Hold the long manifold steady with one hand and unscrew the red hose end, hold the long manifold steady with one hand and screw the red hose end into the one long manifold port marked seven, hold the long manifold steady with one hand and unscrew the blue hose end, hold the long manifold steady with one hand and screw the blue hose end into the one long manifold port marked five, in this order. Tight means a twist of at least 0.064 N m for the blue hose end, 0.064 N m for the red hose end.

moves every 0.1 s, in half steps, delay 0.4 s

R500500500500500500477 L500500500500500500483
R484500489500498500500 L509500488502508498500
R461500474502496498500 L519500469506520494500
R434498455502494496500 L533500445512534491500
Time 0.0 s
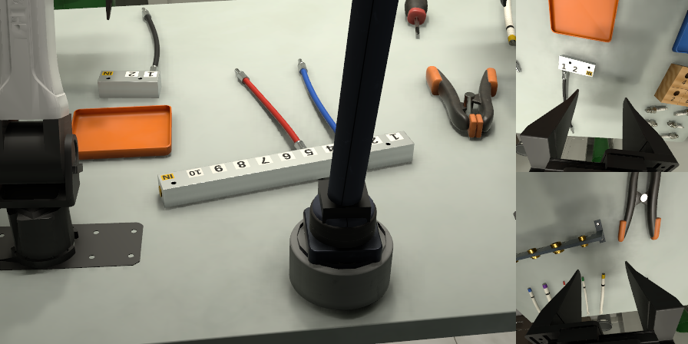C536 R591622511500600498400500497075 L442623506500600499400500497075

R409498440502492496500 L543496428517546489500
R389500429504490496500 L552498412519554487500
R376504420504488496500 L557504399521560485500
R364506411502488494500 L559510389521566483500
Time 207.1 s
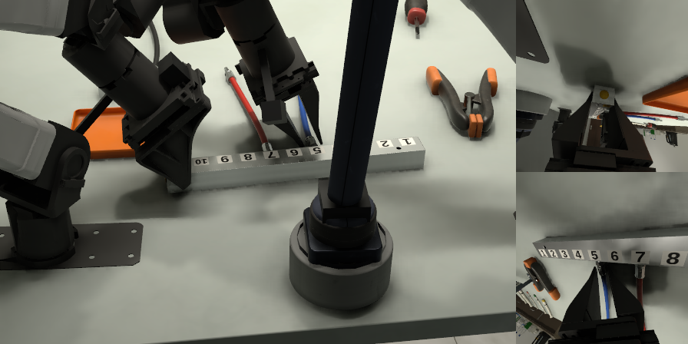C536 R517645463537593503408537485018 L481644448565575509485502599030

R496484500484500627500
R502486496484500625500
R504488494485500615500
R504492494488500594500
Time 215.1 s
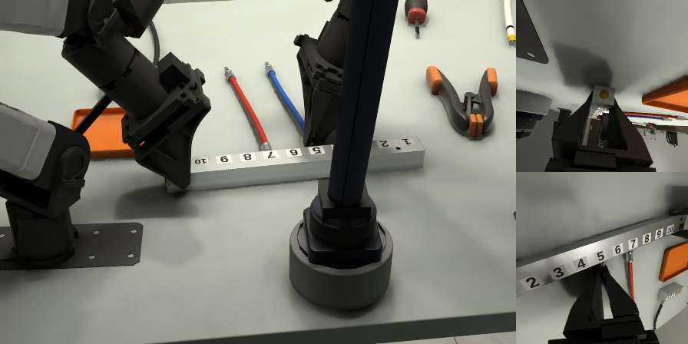C536 R515644461466594492407465488010 L481644448565576509485501599030

R498502494495498518510
R496500494489498562508
R494494498485500595500
R496484504484502621500
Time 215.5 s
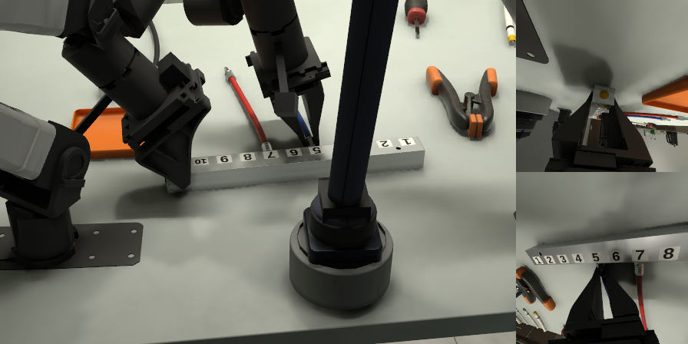C536 R517645461528596501405528487010 L480644448565576509485501599030

R496480504484500633500
R500482500484500631500
R504486496484498619500
R506494494485498597500
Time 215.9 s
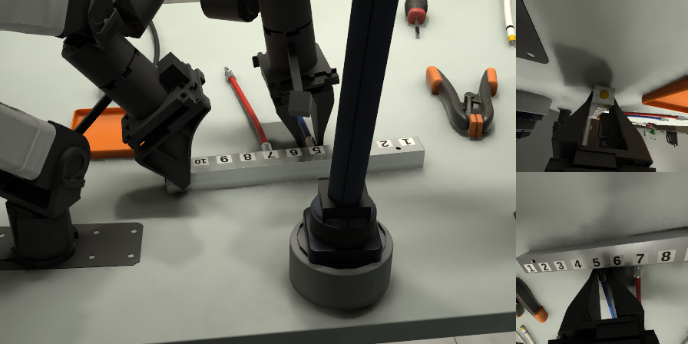C536 R516645461503600496401503486018 L480644448565576508485501599030

R508498494491498570500
R502494498499498526500
R498494498507498484489
R498502496511498440500
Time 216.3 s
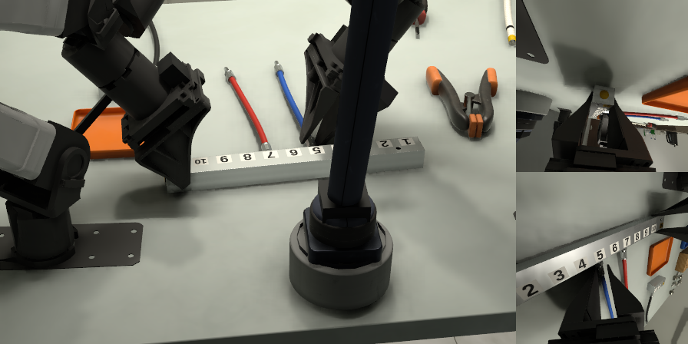C536 R515643462433574488427432491018 L481644448565576509485501599030

R502510492512498406500
R502510490516498383500
R506512490518498369500
R508512490518498367496
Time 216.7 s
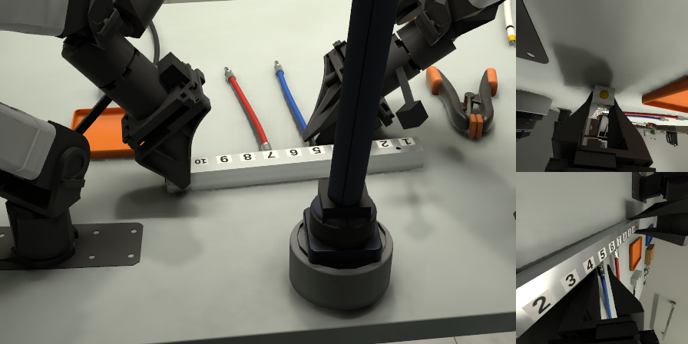C536 R515642462418556486445417492018 L480644448565576509485501599030

R510510490518496375500
R510510490515496397504
R508508490510498424500
R504504492501498472500
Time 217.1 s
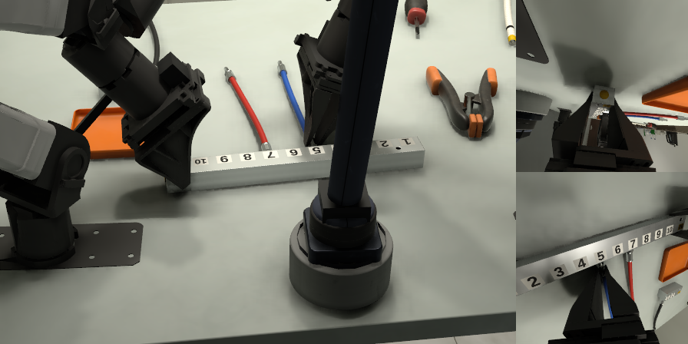C536 R515644461466594492407465488010 L481644448565576509485501599030

R500504494495498518510
R498502494489498562508
R496494498486500593500
R494484504484502619500
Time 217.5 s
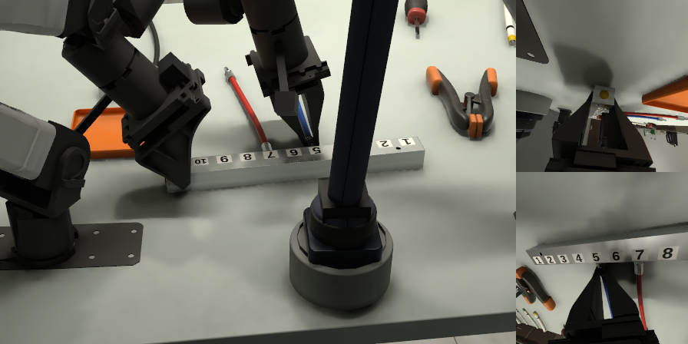C536 R517644461527596501405527487010 L480644448565576509485501599030

R494480504484500631500
R500484500484500631500
R504488496484500621500
R506494494485500597500
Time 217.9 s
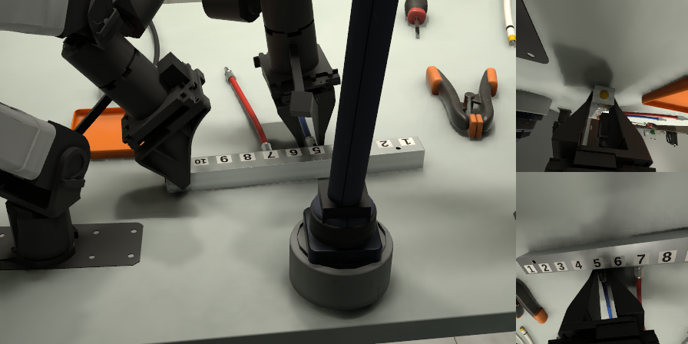C536 R517645460503600495401502486018 L480644448565576509485501599030

R506498496489498570500
R504496498494498542500
hold
hold
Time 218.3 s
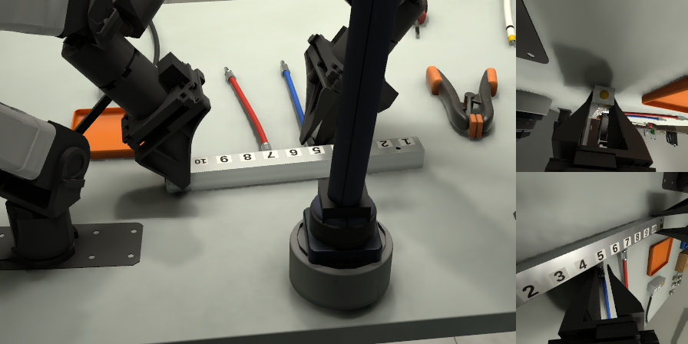C536 R515643462433573488427432491018 L480644448565576509485501599030

hold
R500502498503500484489
R496500498508498466500
R496502500513498433500
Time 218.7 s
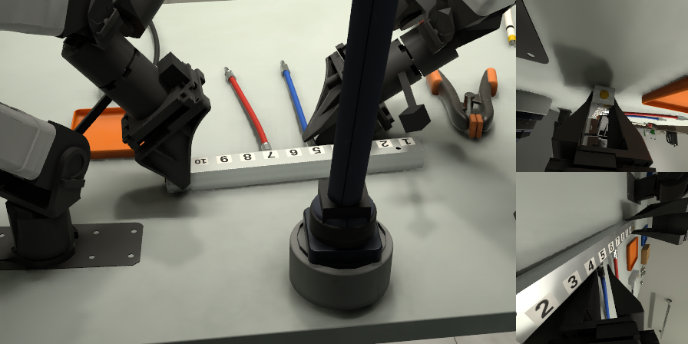C536 R516642462414548485452412494018 L480644448565576509485501599030

R498504496514498407500
R504506494518498381500
R508508492520498369500
R510508492520498367500
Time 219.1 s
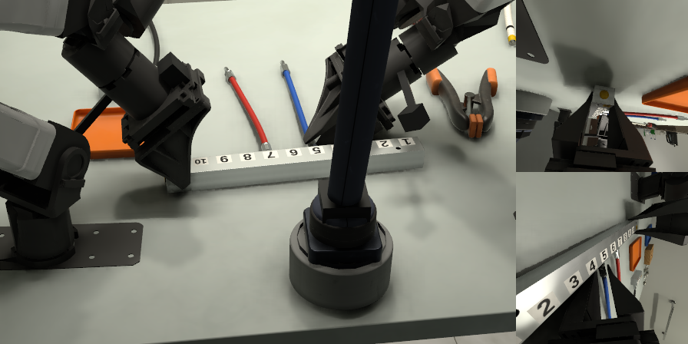C536 R516643461418555485445416493018 L480644448565576509485501599030

R510508490518498375496
R510506490515496399500
R506504490510496426500
R502502492503498474504
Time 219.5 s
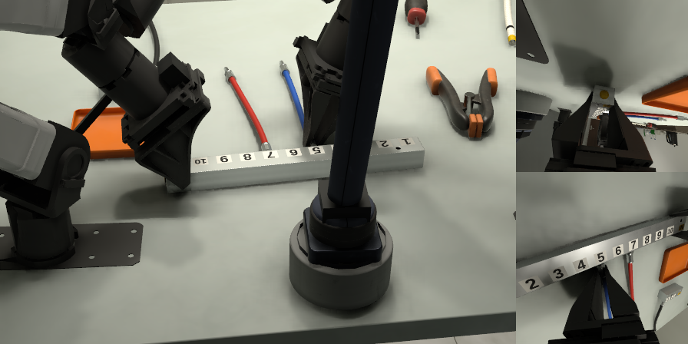C536 R515644461466594491407465488010 L480644448565576509485501599030

R498500494495498518510
R496498496489498562508
R494492498485498595500
R494484504484500621500
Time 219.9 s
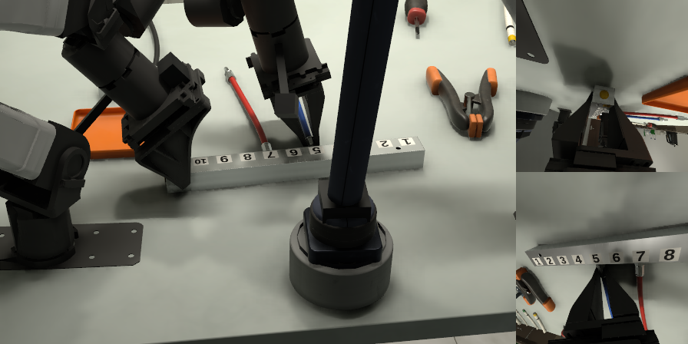C536 R517645461528596501405527487010 L480644448565576509485501599030

R496480504484500633500
R500484500484500631500
R504488496484500621500
R506494494485500597500
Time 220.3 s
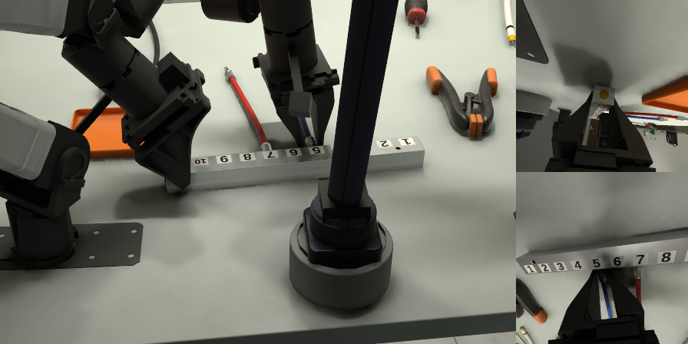C536 R516645460503600495401502486018 L480644448565576508485501599030

R508496494489498570500
R502492498499498526500
R496494498507498482489
R498502496511498440500
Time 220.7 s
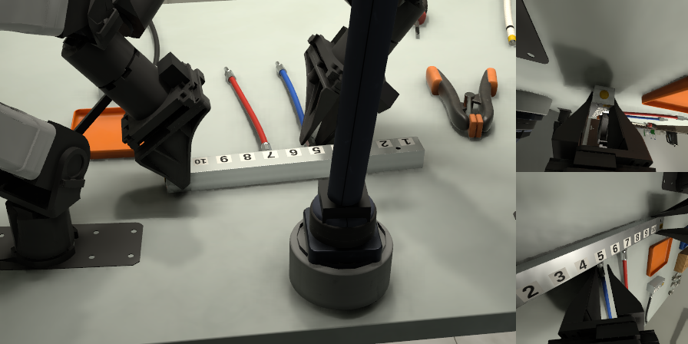C536 R515643462433573487428432491018 L480644448565576509485501599030

R500506492512498406500
R504510490516498383500
R506512490518496367496
R508510490518496367500
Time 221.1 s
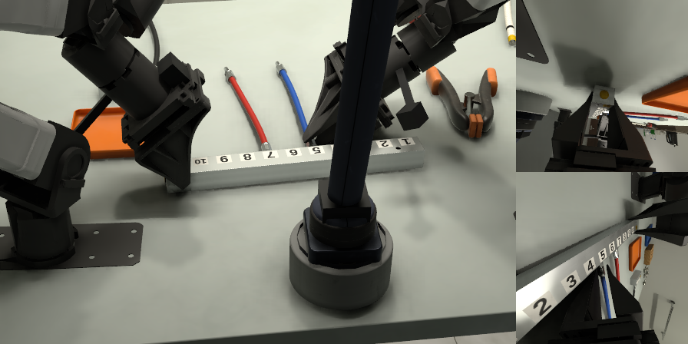C536 R515643461418555486445417492011 L480644448565576509485501599030

R510510490518496375504
R510508490515496399500
R508506490510498424500
R504504492501498472500
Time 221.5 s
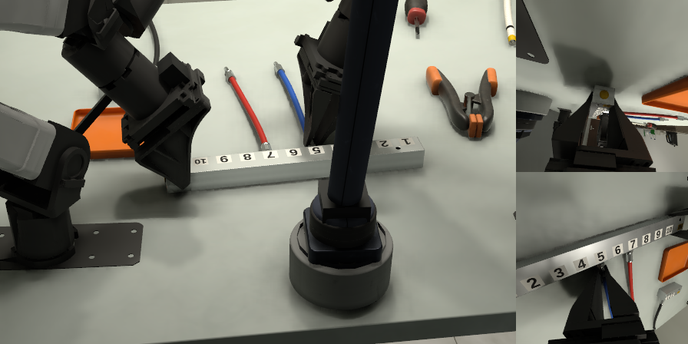C536 R515644461466594492407465488010 L480644448565576509485501599030

R502502496495498518510
R498500494489498562508
R496494500485500595500
R494484506484502619500
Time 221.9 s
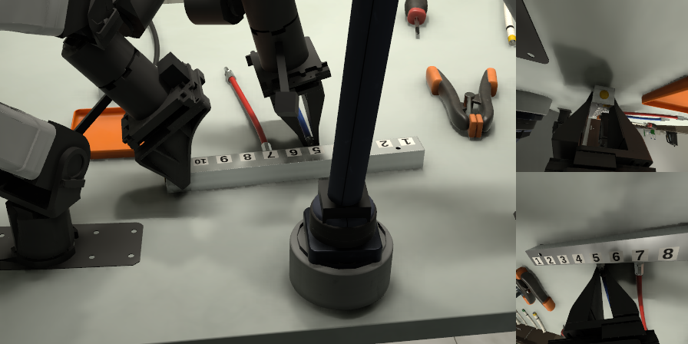C536 R517645461527596501405527487010 L480644448565576509485501599030

R494480506484500633500
R500482500484500631500
R504488496484498623500
R506494494485498597500
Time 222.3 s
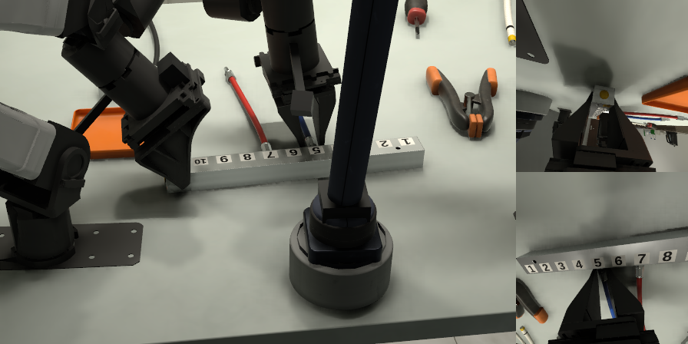C536 R517645460503600495401502486018 L480644448565576508485501599030

R506496494491498570500
R500492496499498526500
R496494496507498484489
R498502494509498440500
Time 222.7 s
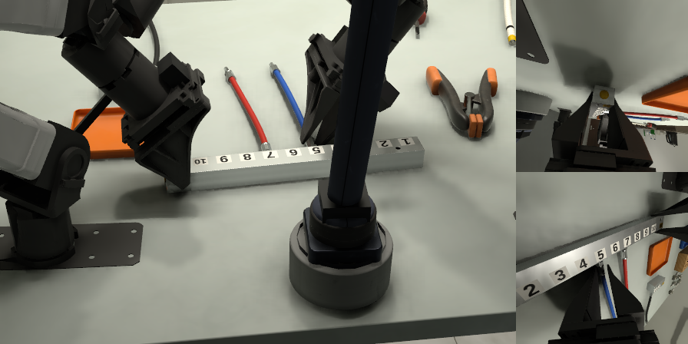C536 R515643462433573487427432491018 L480644448565576509485501599030

R502510494513498404500
R502508492518498381500
R504510490520498367500
R508510490520498367496
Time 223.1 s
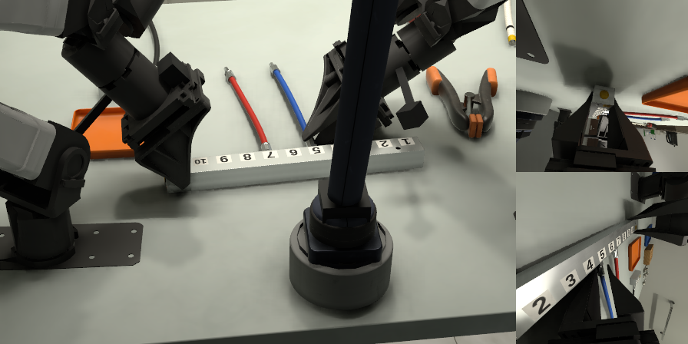C536 R515642462418555485446416492018 L480644448565576509485501599030

R510510490518496375500
R510508490515496399500
R508506490510498424500
R504504492501498472500
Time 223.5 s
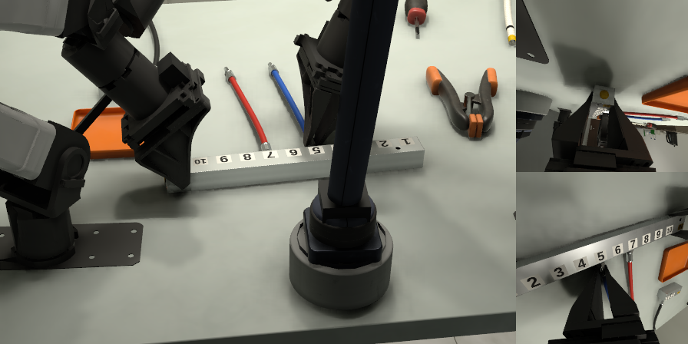C536 R515644461466594492407465488010 L480644448565576509485501599030

R500502494493500518510
R498500494489498562508
R496496496485498595500
R496486504484500619500
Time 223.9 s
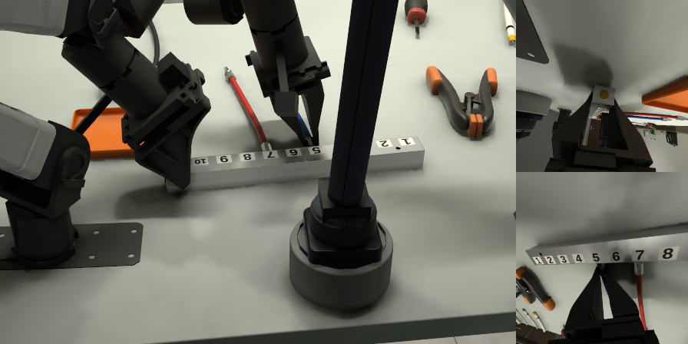C536 R517645461527596501405527487010 L480644448565576509485501599030

R496482506484500633500
R500484502484500631500
R504488496484500621500
R506494494485498597500
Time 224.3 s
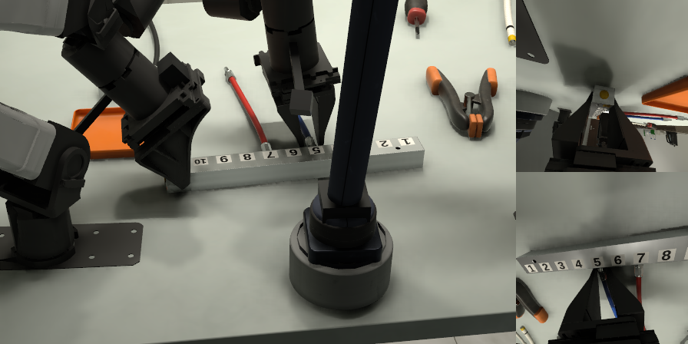C536 R516645460503600496401502486018 L480644448565576509485501599030

R506498494489498572500
R504498498494498544500
hold
hold
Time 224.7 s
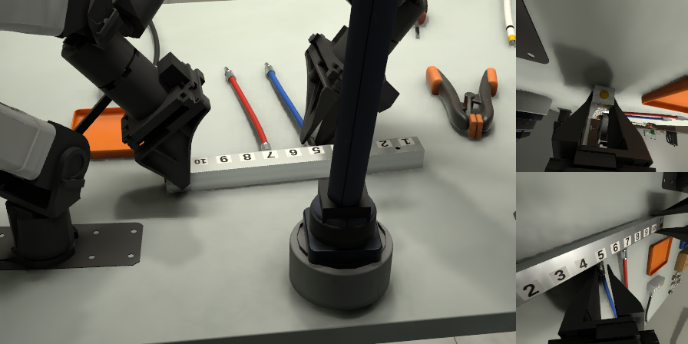C536 R515643462433573488428431491018 L480644448565576509485501599030

hold
R498500496501500484489
R496498494506498464500
R496500496511498432500
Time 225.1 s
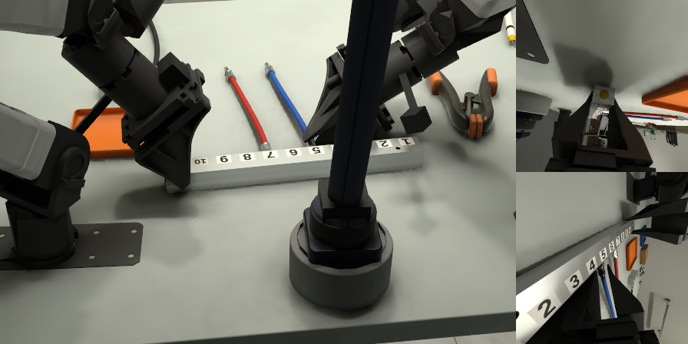C536 R516643462413547484454412494018 L480644448565576509485501599030

R500506492517498405500
R502510490518498379496
R507512488520496367500
R509512488520496365504
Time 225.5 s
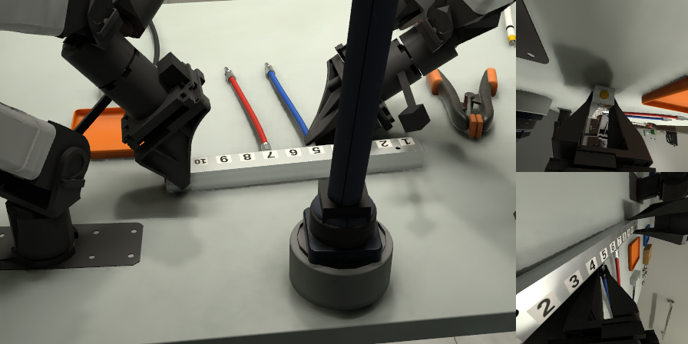C536 R515643462417554485447416493010 L480644448565576509485501599030

R511510488518496373500
R511508488515496395500
R509506488510496424500
R504504492501498472500
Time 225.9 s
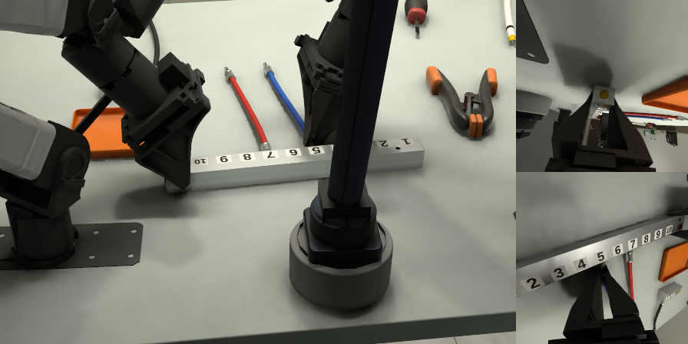C536 R515644461465593491407464488010 L480644448565576509485501599030

R500502494493498518510
R496500494487498561508
R496492498485500595500
R494482504484502623500
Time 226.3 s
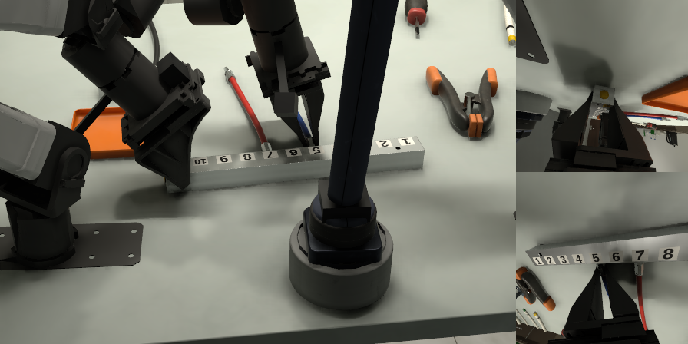C536 R516645461523597500404523487010 L480644448565576509485501599030

R496480504484500635500
R500484500484500631500
R504488496484498621500
R506494494485498597500
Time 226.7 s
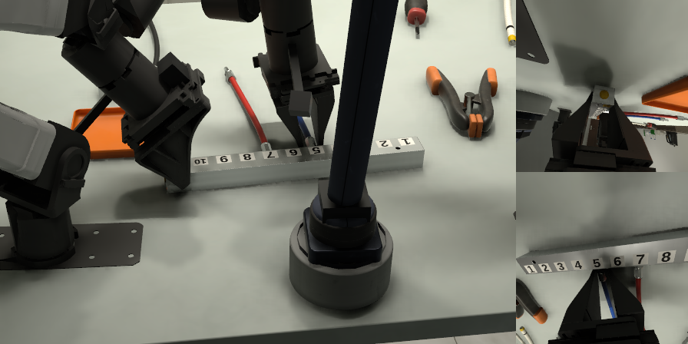C536 R516645460503600495401502486018 L480645448565576508485501599030

R508496496491498570500
R502494498499498526500
R496496498507498484489
R498506494511498440500
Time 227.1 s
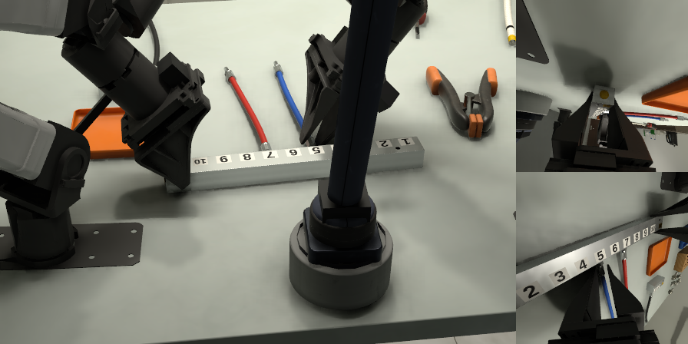C536 R515643462432573487428431492018 L480644448565576509485501599030

R498506492512496406500
R502512490518496381500
R507514488520496367496
R509512488520496367500
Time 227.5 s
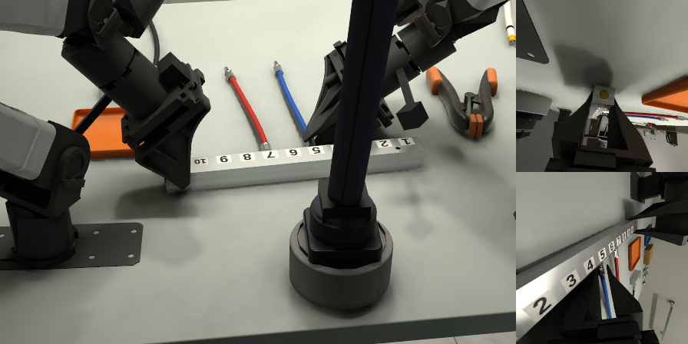C536 R516643462418555486446416493011 L480644448565576509485501599030

R511512488518496373504
R511510488515496395500
R509508488510498424500
R504504490501498472500
